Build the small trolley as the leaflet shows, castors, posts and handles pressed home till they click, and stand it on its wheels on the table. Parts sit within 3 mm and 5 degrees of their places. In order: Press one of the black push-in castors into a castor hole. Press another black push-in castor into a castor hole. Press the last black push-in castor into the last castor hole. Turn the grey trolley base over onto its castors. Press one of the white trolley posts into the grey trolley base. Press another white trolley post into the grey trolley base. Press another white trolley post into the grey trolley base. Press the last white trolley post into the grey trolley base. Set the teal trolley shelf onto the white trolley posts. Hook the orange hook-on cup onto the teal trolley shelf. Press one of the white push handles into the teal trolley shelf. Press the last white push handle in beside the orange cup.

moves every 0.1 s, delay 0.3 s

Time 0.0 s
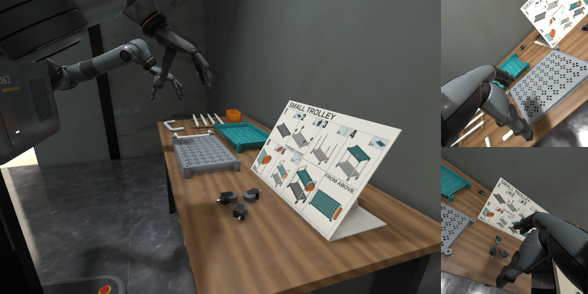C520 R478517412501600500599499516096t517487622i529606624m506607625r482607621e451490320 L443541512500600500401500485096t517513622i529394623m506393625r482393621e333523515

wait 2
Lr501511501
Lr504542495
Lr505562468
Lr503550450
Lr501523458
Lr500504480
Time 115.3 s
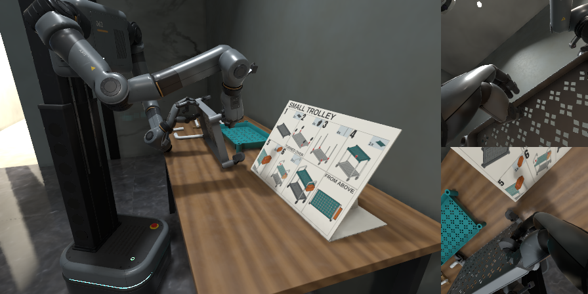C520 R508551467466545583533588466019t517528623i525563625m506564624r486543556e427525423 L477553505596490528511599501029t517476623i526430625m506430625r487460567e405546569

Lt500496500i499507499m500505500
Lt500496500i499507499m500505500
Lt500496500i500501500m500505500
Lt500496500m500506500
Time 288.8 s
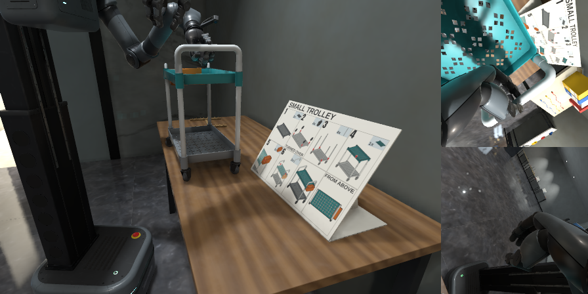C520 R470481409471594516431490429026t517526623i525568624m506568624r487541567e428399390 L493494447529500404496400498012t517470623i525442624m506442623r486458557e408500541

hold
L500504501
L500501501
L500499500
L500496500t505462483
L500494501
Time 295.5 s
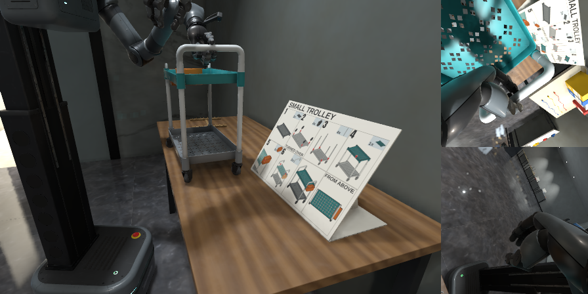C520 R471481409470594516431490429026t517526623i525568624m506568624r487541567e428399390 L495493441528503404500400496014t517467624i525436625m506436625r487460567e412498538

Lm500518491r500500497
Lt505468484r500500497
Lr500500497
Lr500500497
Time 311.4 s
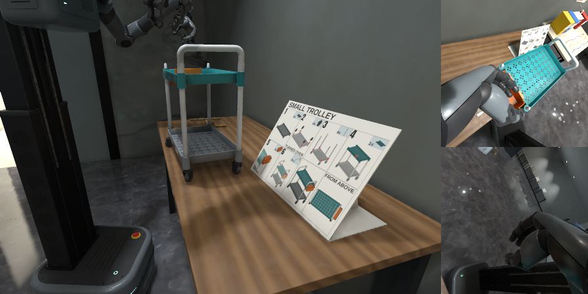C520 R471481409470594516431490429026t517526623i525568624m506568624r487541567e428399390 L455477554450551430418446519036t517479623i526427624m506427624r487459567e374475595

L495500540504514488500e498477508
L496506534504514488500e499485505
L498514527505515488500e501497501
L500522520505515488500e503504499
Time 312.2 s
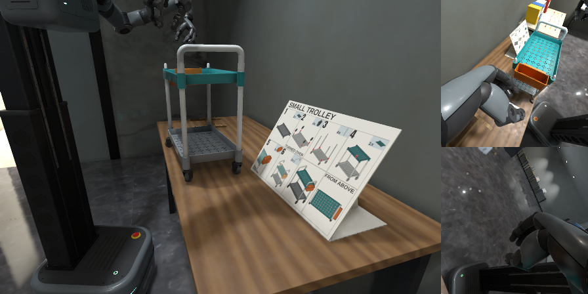C520 R471481409470594516431490429026t517526623i525568624m506568624r487541567e428399390 L451482587450576459418473550036t517479623i526427624m506427624r487459567e371459602

L508551484504511490500
L508551483503511490500
L508550484503511490500
L508551484503511490500
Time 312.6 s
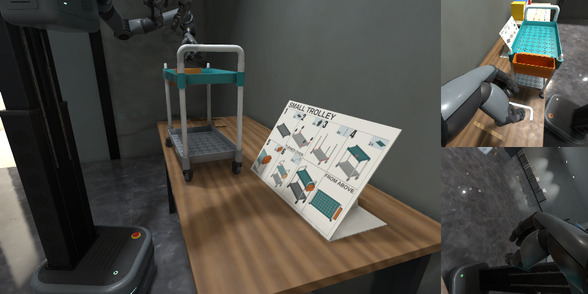C520 R471481409470594516431490429026t517526623i525568624m506568624r487541567e428399390 L455502584457586473425482564036t517479623i526427624m506427624r487459567e371466600

L508551484504511490500
L507551484504511490500
L508550483503511490500
L508551484503511490500
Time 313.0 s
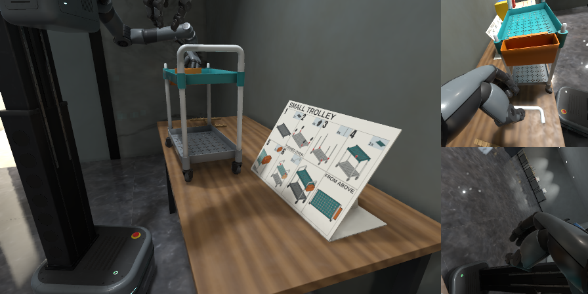C520 R471481409470594516431490429026t517526623i525568624m506568624r487541567e428399390 L458522578464592482434489574036t517479623i526427624m506427624r487459567e373475595

L508552484504511489500
L507551484504511489500
L507550484503511490500
L507551485503510490500
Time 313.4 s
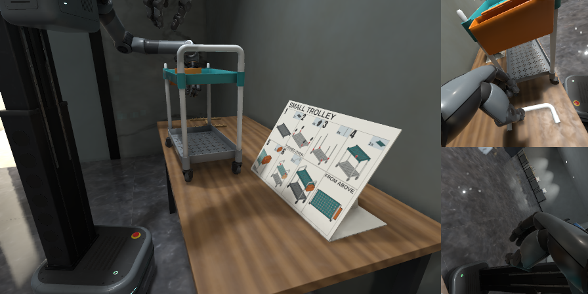C520 R471481409470594516431490429026t517526623i525568624m506568624r487541567e428399390 L463547571478597493448494585036t517479623i526427624m506427624r487459567e376483589

L507552484504510490500
L506548485504510491500
L504529491502507494500
L501509497
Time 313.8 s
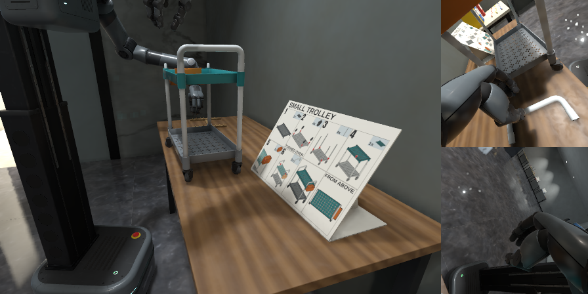C520 R471481409470594516431490429026t517526623i525568624m506568624r487541567e428399390 L467570564492600500461497592036t517479623i526427624m506427624r487459567e381490582

hold
hold
L500499501
hold
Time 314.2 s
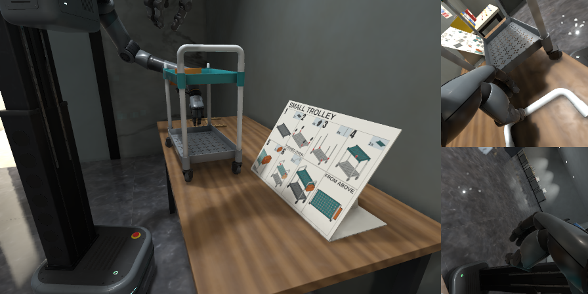C520 R471482408470594516431490429026t517526623i525568624m506568624r487541567e428399390 L469580561499600502469497595036t517479623i526427624m506427624r487459567e385494576

L499510500
L496530500500499499500
L495538500499499499500
L496532500
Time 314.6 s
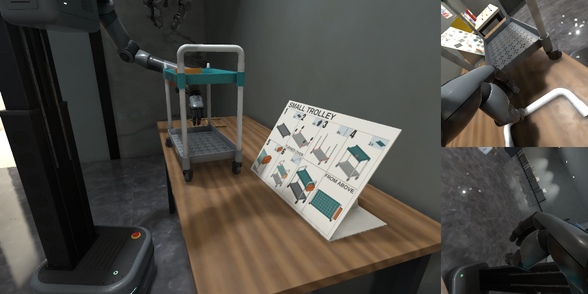C520 R471481409470594516431490429026t517526623i525568624m506568624r487541567e428399390 L469580561499600502469497595036t517479623i526427624m506427624r487459567e385494576

L498523500
L499518500
L500512500t500496500i500504500m500504500
L499507500
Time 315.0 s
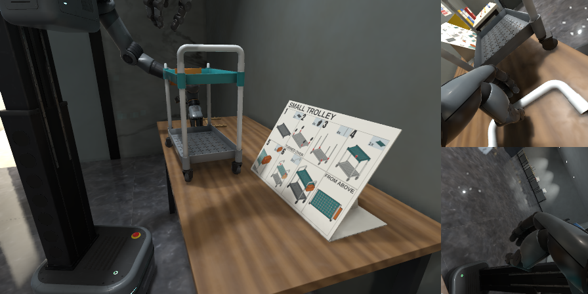C520 R471481409470594516431490429026t517526623i525568624m506568624r487541567e428399390 L468595561500600501468499595036t517479623i526427624m506427624r487459567e390497570

L499503500m500504500
Lt500497500i500504500m500504500
Lm500504500
Lt500497500i500504500m500504500
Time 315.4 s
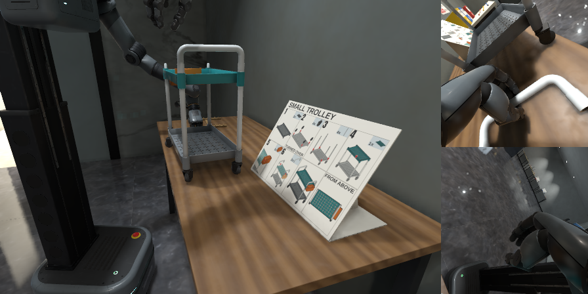C520 R471481409470594516431490429026t517526623i525568624m506568624r487541567e428399390 L468600561500600501468499595029t517476623i526431624m506430624r487459567e395497567

Li500504500m500504500
L500500500t499497500i500504500m500504500
Li500504500m500505500
Lt500497500i500504500m500505500
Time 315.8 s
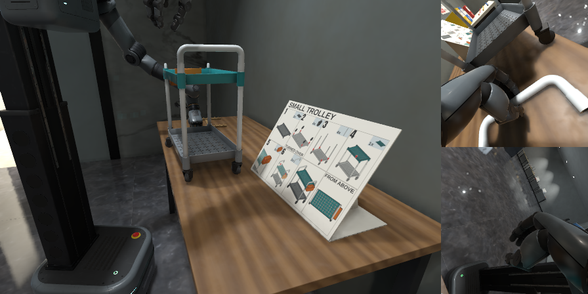C520 R471481409470594516431490429026t517526623i525568624m506568624r487541567e428399390 L468600561500600501468499595023t517474623i525434624m506434624r487459567e395497567

Lt500502500i500504500m500499500
Lt501495499i500502499m500503499
Lt502480494i499508497m500509496r500500498
Lt504467487i499514494m500515492r500500497
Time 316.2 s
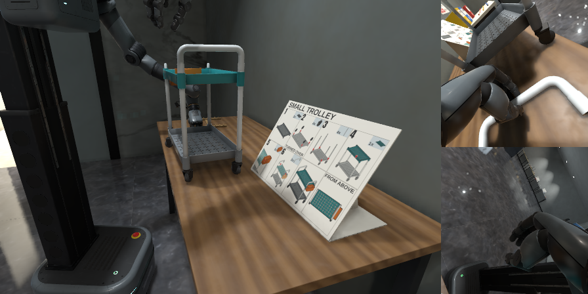C520 R471481409470594516431490429026t517526623i525568624m506568624r487541567e428399390 L468600561500600501468499595017t517473623i525439625m506439625r487459567e395497567

L500496500t504465485i499516493m500516492
L501489500i499518493m500517492r500500497
L501477500r500500497
L501462500r500500497
L500453500m500517491r500500497
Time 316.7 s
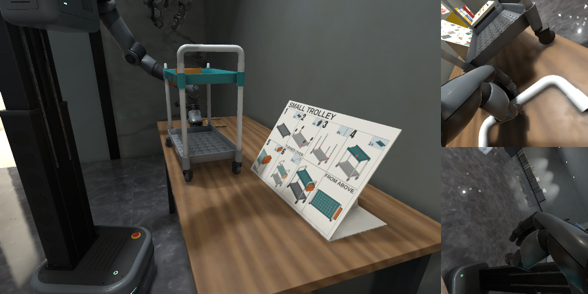C520 R471481409470594516431490429026t517526623i525568624m506568624r487541567e428399390 L468599561500600501468499595013t517469623i525440624m506440624r487459564e395497567

L500451500
L500461500r500499497
L500481500
hold
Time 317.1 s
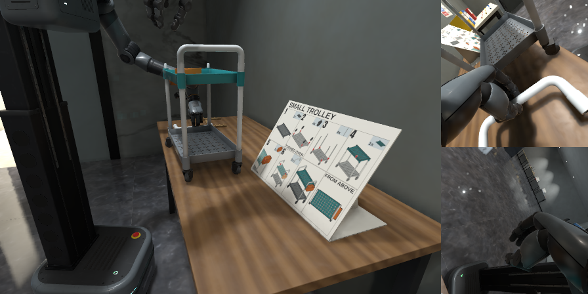C520 R471481409470594516431490429026t517526623i525568624m506568624r487541567e428399390 L468585561500600502468498595012t516469623i525440624m506440624r487459560e385495574

Lr500499499
hold
hold
L496479507494500498500
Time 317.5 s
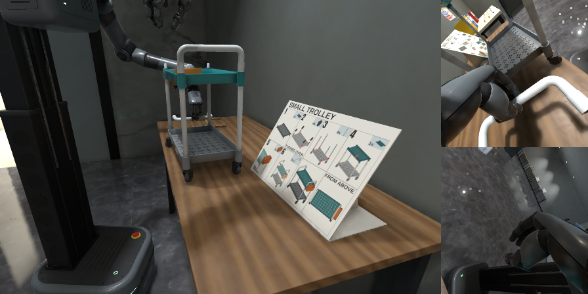C520 R471481409470594516431490429026t517526623i525568624m506568624r487541567e428399390 L467575561500600502468498595012t516469623i525440624m506440624r487458557e380493578

L492459515489500496500
L490451519487500495500
L490452519486500495500
L491452519485500495500
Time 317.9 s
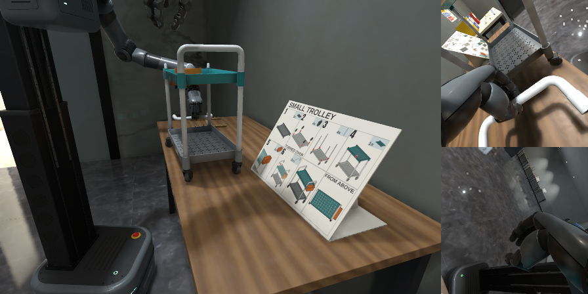C520 R471482408470594516431490429026t517526623i525568624m506568624r487541567e428399390 L467571562501600498468502595012t516469623i525440624m506440624r486458557e379492580

L491452518485500496500
L491452517486500496500e488488510
L491452517486500496500e490488509
L490452517485500495500
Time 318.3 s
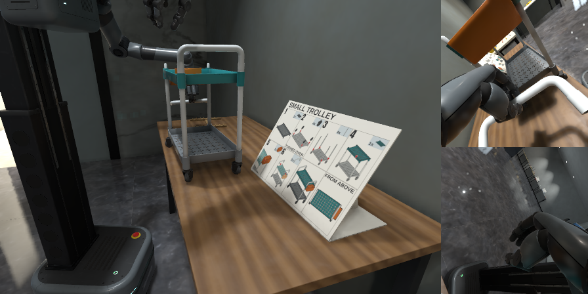C520 R471481409470594516431490429026t517526623i525568624m506568624r487541567e428399390 L463550569509597478469523592012t516469623i525440624m506440624r486458557e370487586

L490452517485500495500
L491452513484500495500
L493453509483500495500
L495456502483500495500
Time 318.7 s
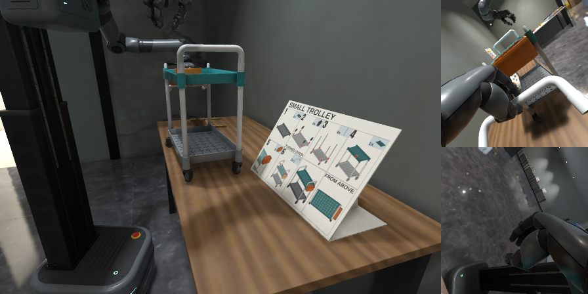C520 R471481409470594516431490429026t517526623i525568624m506568624r487541567e428399390 L459529576515590459471544585012t516469623i525440624m506440624r486458557e365483589

L497460496483500495500e498502498
L499464489482500494500e498505496
L500469483482500494500
L502473477482500494500
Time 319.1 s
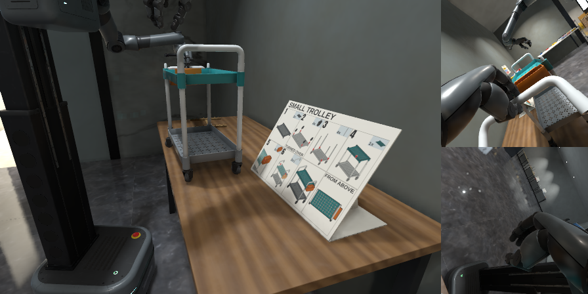C520 R471481409470594516431490429026t517526623i525568624m506568624r487541567e428399390 L456509579522576439476565572012t516469623i525440624m506440624r486458557e363482589

L504477471482500494500
L506481466482500494500
L507484463483500494500
L508485462483500494500e501518479
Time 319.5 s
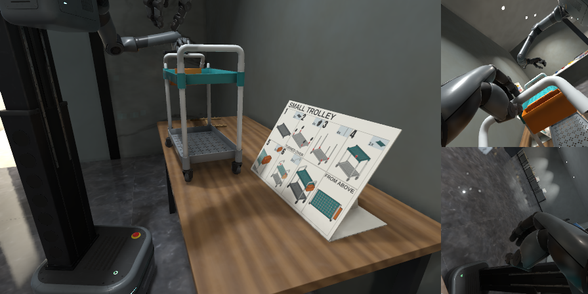C520 R471481409470594516431490429026t517526623i525568624m506568624r487541567e428399390 L456495572527556422482583553012t516469623i525440624m506440624r486458557e362486586

L508486461483500494500e502519475
L507486461483500494500e506525463
L507487461483500494500e508524459
L507493464485499494500e506517466
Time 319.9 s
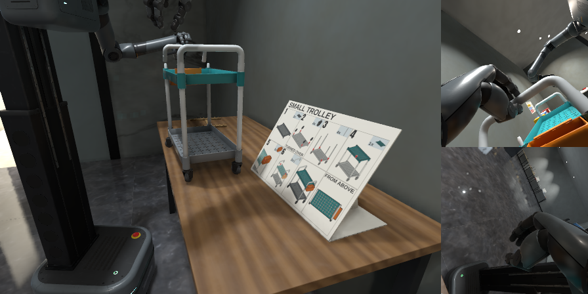C520 R471481409470594516431490429026t517526623i525568624m506568624r487541567e428399390 L459486556531532410490595531012t516469623i525440624m506440624r486458557e362494577

L506500471488499495500
L503508483493500497500
L500512495
L499509501
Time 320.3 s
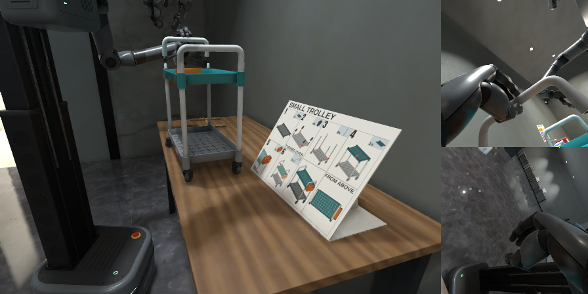C520 R471481409470594516431490429026t517526623i525568624m506568624r487541567e428399390 L462480539533507406499600507012t516469623i525440624m506440624r486458557e365503562

hold
hold
hold
L499506499500502500500
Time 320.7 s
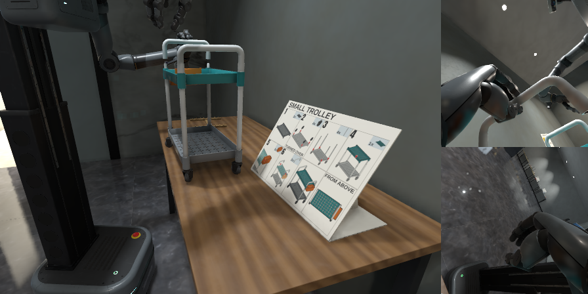C520 R471481409470594516431490429026t517526623i525568624m506568624r487541567e428399390 L463483535533500405502600500012t516469623i525440624m506440624r486458557e366505557

L499511499500503499500
L500510500
L500506500
L499505500
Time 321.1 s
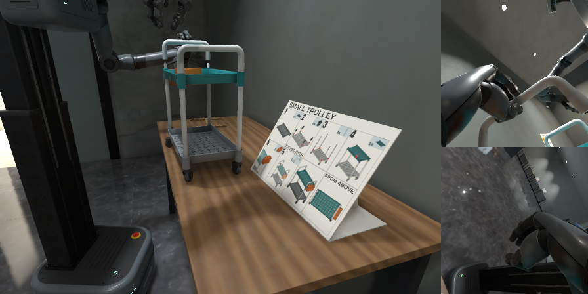C520 R471481408470594516431490429026t517526623i525568624m506568624r487541567e428399390 L462484535532500405502600500012t516469623i525440624m506440624r486458557e366505557

L499504500
L499504500
L500504500
L500503500
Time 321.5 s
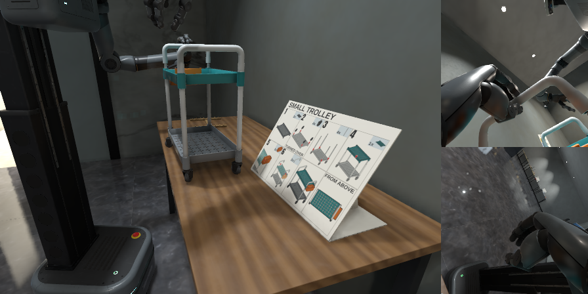C520 R471481409470594516431490429026t517526623i525568624m506568624r487541567e428399390 L462488535530499405503600500012t516469623i525440624m506440624r486458557e368505557

hold
hold
hold
L500503499501500501500
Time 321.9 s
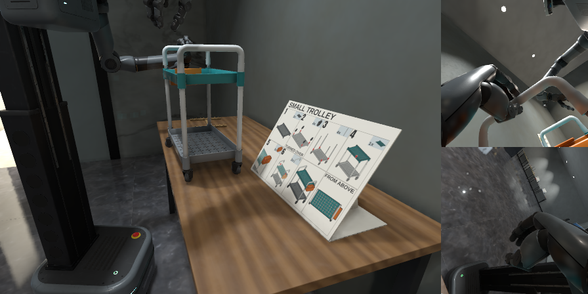C520 R471481409470594516431490429026t517526623i525568624m506568624r487541567e428399390 L462489535530499405503600500012t516469623i525440624m506440624r486458557e368505557

L501506498502500501500
L501507498502499501500
L500506498502499501500
L499506498
L500506499
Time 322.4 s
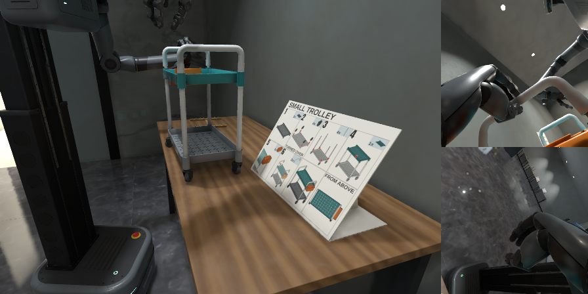C520 R471481409470594516431490429026t517526623i525568624m506568624r487541567e428399390 L463491534530501405502600502012t516469623i525440624m506440624r486458557e368505557

L500507500
L500508500
L500509500
L500510500t505471486i498521491m500521489
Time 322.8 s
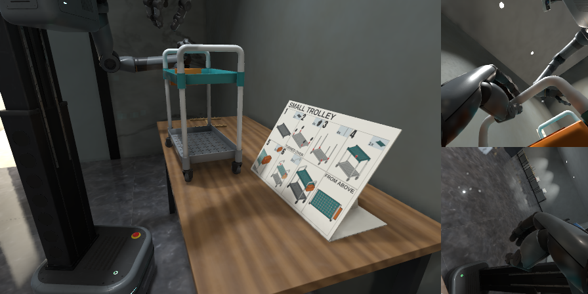C520 R471481409470594516431490429026t517526623i525568624m506568624r487541567e428399390 L463493534531502405501600503012t516468623i525439625m506439624r486458557e368505556

Lt505470486i498521492m500520491
L500509500
hold
hold
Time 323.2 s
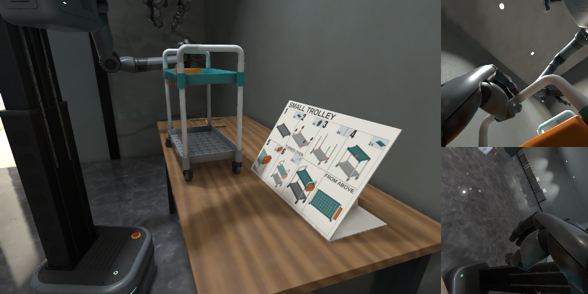C520 R470481408470594516431490429026t517526623i525568624m506568624r487541567e428399390 L463494534531502405502600502012t516465622i525436625m506436625r486458557e368505556

L500505500
L500501499
L500498500
L500496500
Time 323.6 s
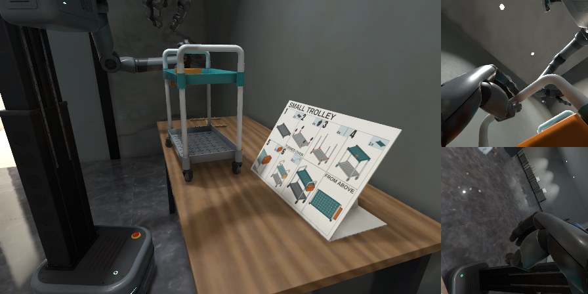C520 R470481408470594516431490429026t517526623i525568624m506568624r487541567e428399390 L463494534531501405502600502012t516464622i525436625m506435625r486458557e368506556

L500494499t505469485i498519493e498498505
L500492499
Lm500516492
hold
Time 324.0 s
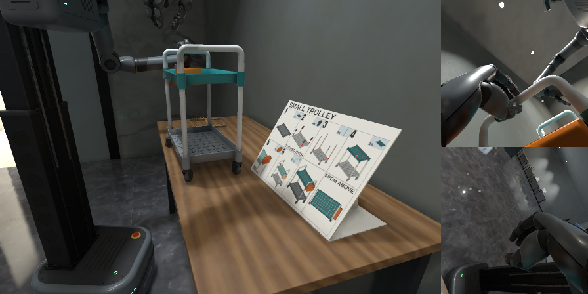C520 R471481409470594516431490429026t517526623i525568624m506568624r487541567e428399390 L463493534531503405501600503012t516468623i525439625m506439625r486458557e367506556

L499498501
L499498501
Lt505465484i499515494
L499502500
